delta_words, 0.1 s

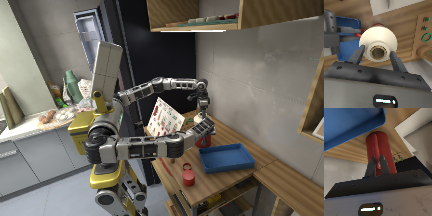R 195 668 863, 6 79 61, -99 0 10, 14. L 204 567 951, 0 100 0, 4 0 100, 72. Base. Camera 1630, -5 46 89, 99 12 0

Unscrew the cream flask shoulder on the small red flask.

R right 0 tipaway 0 close 12 L right 0 cw 5 B500500500
